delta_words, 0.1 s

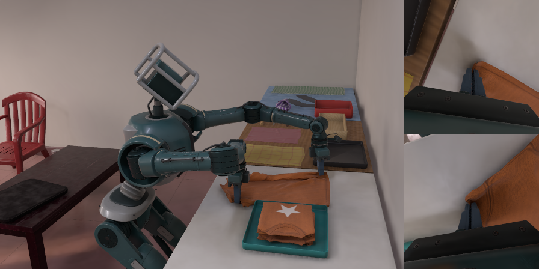R 108 765 1549, 1 100 0, 26 0 97, 2. L 477 754 1760, 9 100 2, 4 2 -100, 4. Base. Camera 781, -1 31 95, 100 3 0

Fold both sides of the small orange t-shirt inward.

R down 2 tipaway 0 close 2 L right 3 up 6 near 3 tipaway 1 cw 3 tipright 1 open 2
